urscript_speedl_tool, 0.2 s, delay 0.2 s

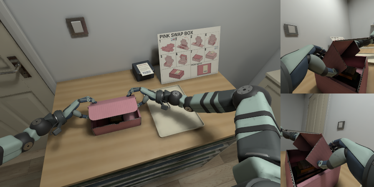R -37 521 410, -82 51 -25, -54 -56 63, 46, tips 13 11 104, 18 70 105, 3 70 105, -10 69 102. L -217 520 359, 84 52 18, -16 55 -82, 53, tips 12 -6 105, 18 -71 106, 4 -72 105, -11 -72 102. Base. Head -14 49. Camera 637, 0 75 66, 100 0 0

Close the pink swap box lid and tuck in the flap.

speedl(in_tool([0.000, -0.011, -0.025, 0.00, 0.00, 0.00]), a=5) # right
rq_move(93) # right
set_thumb([-0.002, -0.007, 0.001]) # right
set_index([0.000, 0.005, 0.000]) # right
set_middle([0.000, 0.007, 0.001]) # right
set_ring([0.000, 0.007, 0.000]) # right
speedl(in_tool([-0.026, 0.008, 0.016, 0.04, -0.05, 0.10]), a=5) # left
rq_move(158) # left
set_thumb([0.001, -0.005, 0.000]) # left
set_index([0.001, 0.005, 0.000]) # left
set_middle([0.001, 0.006, 0.000]) # left
set_ring([0.000, -0.007, 0.000]) # left
set_base([0.000, 0.000, 0.00])
set_head([0.00, 0.00])
